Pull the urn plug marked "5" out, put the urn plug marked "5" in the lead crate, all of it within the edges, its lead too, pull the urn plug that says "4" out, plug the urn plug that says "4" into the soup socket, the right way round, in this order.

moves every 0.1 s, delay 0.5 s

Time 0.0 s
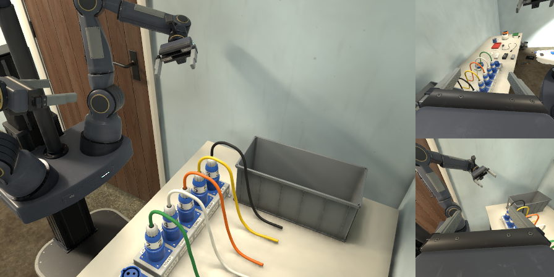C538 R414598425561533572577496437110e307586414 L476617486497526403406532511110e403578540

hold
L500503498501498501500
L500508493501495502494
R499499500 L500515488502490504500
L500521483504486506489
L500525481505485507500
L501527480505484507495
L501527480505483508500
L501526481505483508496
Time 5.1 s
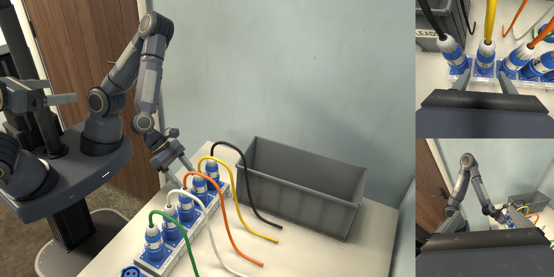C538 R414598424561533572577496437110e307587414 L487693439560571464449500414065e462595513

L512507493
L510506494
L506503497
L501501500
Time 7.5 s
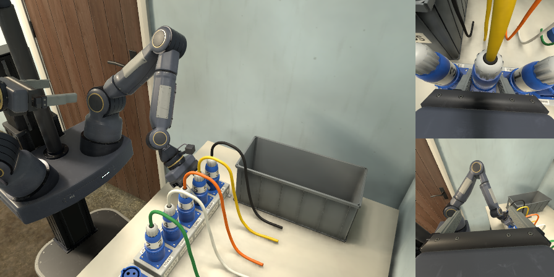C538 R414598424561533572577496437110e306587414 L498700433560571464449500414054e470602508

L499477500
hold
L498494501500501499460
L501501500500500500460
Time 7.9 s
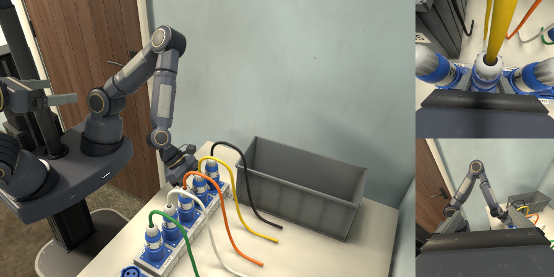C538 R414598424561533572577496437110e306587414 L498700433558573465449499414054e469601509

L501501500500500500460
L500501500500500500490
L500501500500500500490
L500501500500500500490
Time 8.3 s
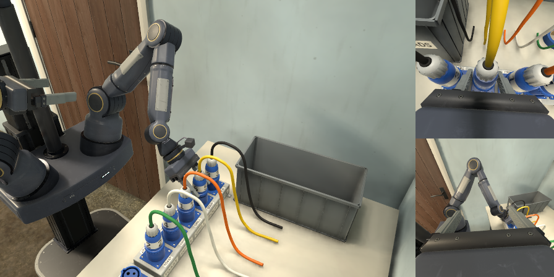C538 R413598425561532572577496437110e306586414 L497694433560571464449500414056e466598510

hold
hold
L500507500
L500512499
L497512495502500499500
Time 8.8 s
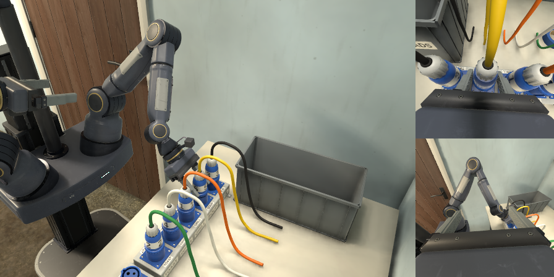C538 R414598424561533572577496437110e307586414 L497694433560571464448500414054e466598510

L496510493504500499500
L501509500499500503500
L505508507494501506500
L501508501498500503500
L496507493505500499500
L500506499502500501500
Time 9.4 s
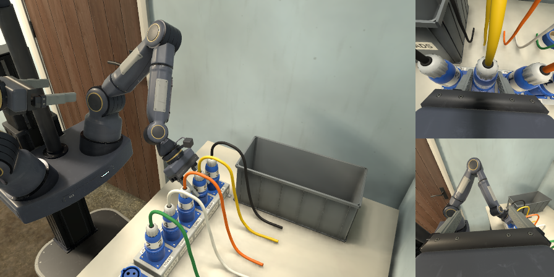C538 R413598425561533572577496437110e307586414 L497694433563570465449503414054e467599508

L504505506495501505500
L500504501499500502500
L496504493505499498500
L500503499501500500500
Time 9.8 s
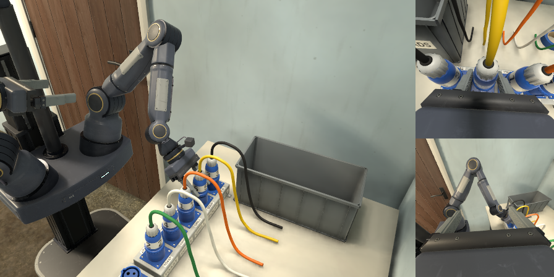C538 R413598424561532572577496437110e307586414 L497695433561570464448500414054e467599508

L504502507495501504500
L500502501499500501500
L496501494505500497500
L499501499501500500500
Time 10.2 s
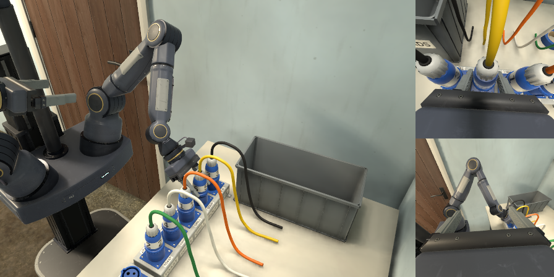C538 R413598424561533572577496437110e307587414 L497695433561571464448501414054e467599508

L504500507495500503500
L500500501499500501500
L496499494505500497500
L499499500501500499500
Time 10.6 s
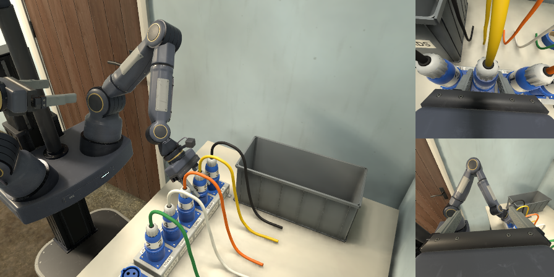C538 R413598424561532572577496437110e307586414 L497695433561571464449501414054e466598509

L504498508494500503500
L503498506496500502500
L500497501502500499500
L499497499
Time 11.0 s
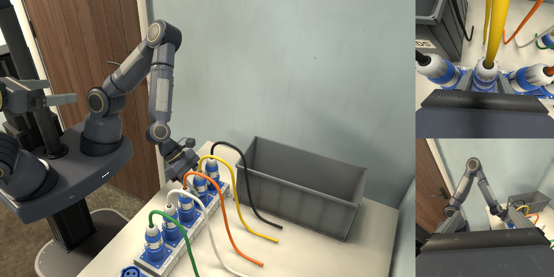C538 R414598424561533572577496437110e307586414 L497695433560571464449501414054e466598508

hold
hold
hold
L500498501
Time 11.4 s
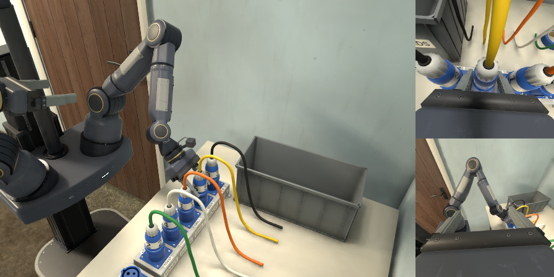C538 R413598424561532572577496437110e306587414 L498695433559571462448497415054e466598511

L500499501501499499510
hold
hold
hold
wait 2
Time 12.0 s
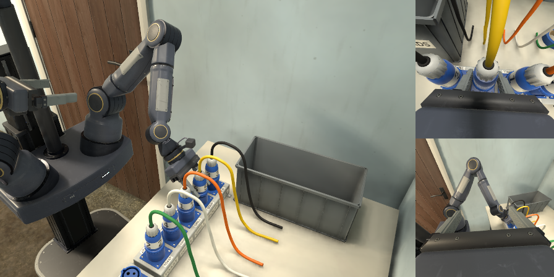C538 R414598424561533572577496437110e306587414 L498695433559571463448499415054e466598510

L498501501
L499505501
L499510500
L499511501
